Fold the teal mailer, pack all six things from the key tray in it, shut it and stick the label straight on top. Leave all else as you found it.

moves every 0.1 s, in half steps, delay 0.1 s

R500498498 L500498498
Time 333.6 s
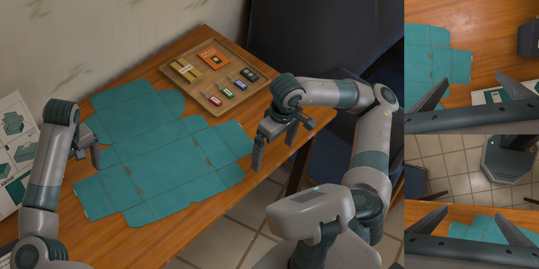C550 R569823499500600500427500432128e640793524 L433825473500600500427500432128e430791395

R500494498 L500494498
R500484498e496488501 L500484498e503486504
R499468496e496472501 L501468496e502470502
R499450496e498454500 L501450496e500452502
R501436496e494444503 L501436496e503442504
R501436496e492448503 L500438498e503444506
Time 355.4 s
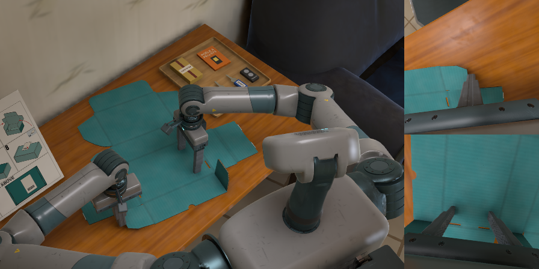C550 R510855517500600500450500586089e595788519 L464852458508600504414509450000e409783386

L524466515524500458500
L531470520526500458500
L540474525524500458500
L551478531522500467500
R502526498 L557480534
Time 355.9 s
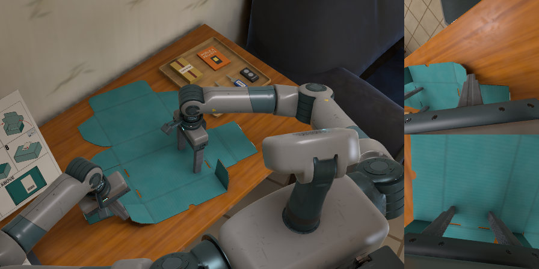C550 R510855517500600500450500586089e595788519 L469846461535592520421540454000e406783373

L563482536505500493500
R504526499500502500500 L570486541497500506500
L575498542490500516500
L575510544487500522500
L568524539485500524500
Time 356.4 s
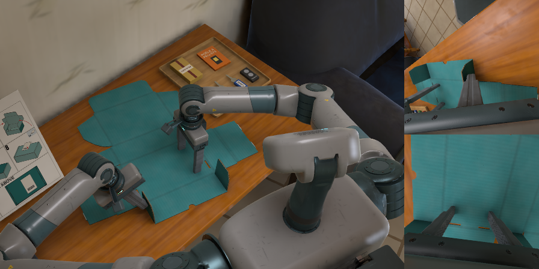C550 R510855517500600500450500586089e595788519 L482844469535591520421541454000e411786389

L559536534485500526500e551512622
R502526498 L546540528487500524500
L537540521489500522500
L526530515492500517500
L517522510493500511500
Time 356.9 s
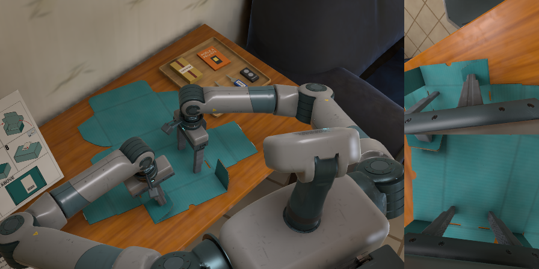C550 R510855517500600500450500586089e594789519 L493851475519598511416522451000e420789409

L498500498495500509500
L472468486495500509500
L449444471493500511500
L434436463494500513500
L428448460492500513500
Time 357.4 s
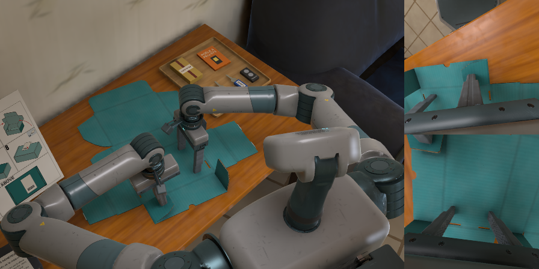C550 R510855517500600500450500586089e595789519 L489847473512599507414514450000e419784410

L425468458490500516500
L438486464490500514500
hold
L484500490
L496500499
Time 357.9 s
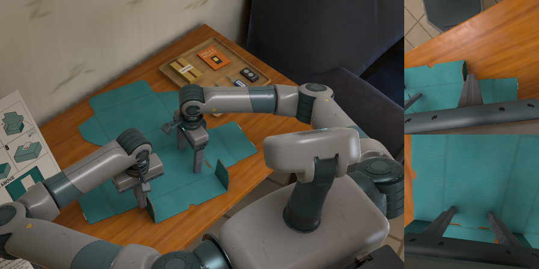C550 R510855517500600500450500586089e595789519 L477842466503600502414504450000e414779406

hold
hold
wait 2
L500502502
hold
hold
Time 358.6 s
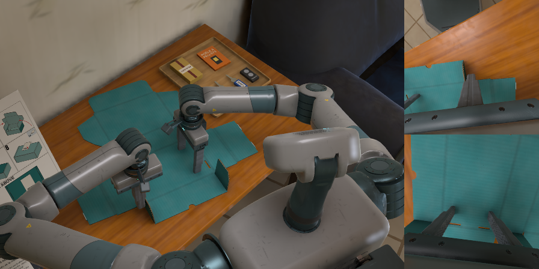C550 R510855517500600500450500586089e594788519 L477842466503600502414503450000e415779406

hold
L502506469498500502500
L506510441497500505500
L522518422497500506500e491508477
L539522430e503518492
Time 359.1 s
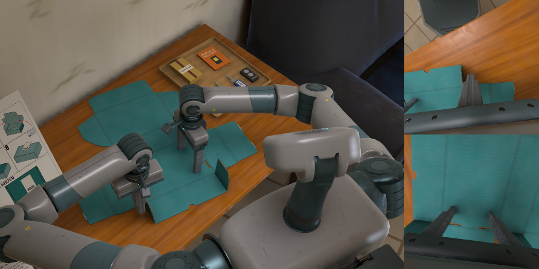C550 R510855517500600500450500586089e595788519 L478844459501600501414501450000e414780403

L559524461
L566522495
L549512515
L521500523
L499484522
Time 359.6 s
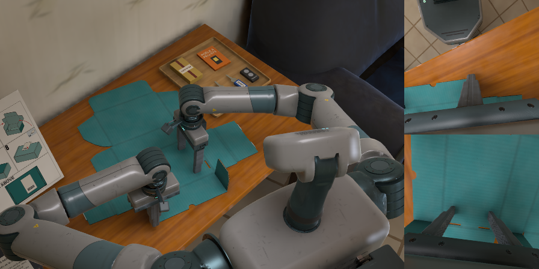C550 R510855517500600500450500586089e594788519 L488847456500600500414500450000e418784409

L491472521
L485462524
L482456533
L474454544
L469456555
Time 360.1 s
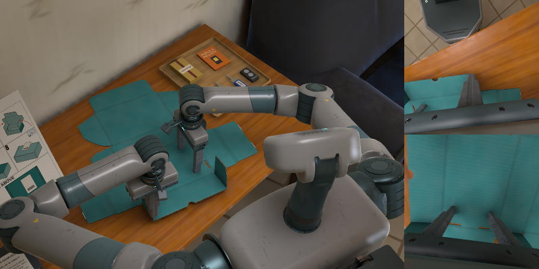C550 R510855518500600500451500587089e594788519 L485840461500600499414500450000e418779411

L462462564
L458472573
L454484579
L451496584
L454512579
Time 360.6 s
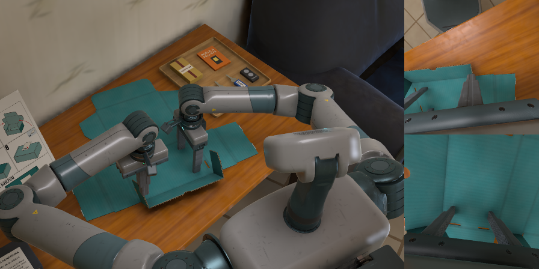C550 R510855518500600500451500587089e594788519 L477833475500600499414500450000e418774415

L457522571e511496519
L467524553
L475518538
L484498529
L481480525
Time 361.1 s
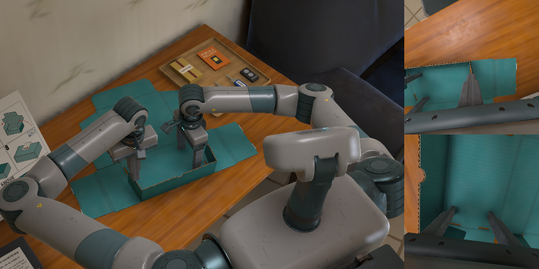C550 R510855518500600500451500587089e594788519 L471836486500600499414500450000e420773419

L457478528
L432492534
L412510538
L407522541
L407534541
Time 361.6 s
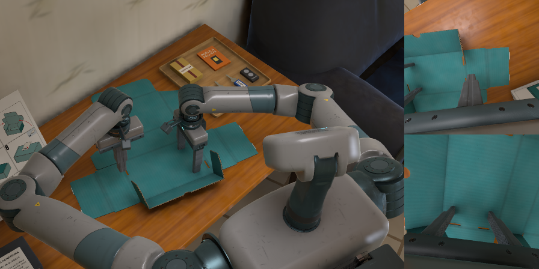C550 R510855518500600500451500587089e594788519 L458835493500600500414500450000e419771418

L411542543
L415550542
L419554542
L419558542
L425556541
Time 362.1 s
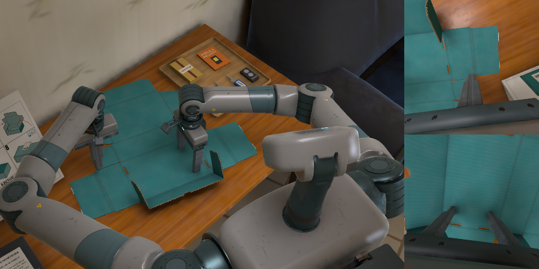C550 R510855518500600500451500587089e594788519 L440845501501600499414500450000e420774419

L446540530e515506518
hold
L491506505
hold
hold
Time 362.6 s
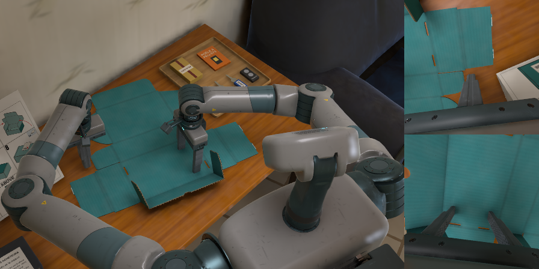C550 R510855518500600500451500587089e594789519 L433850505500600500414500450000e422774421

hold
L500500512500504500500
L497504523500508500500
L501514524
L504528516
L507534507
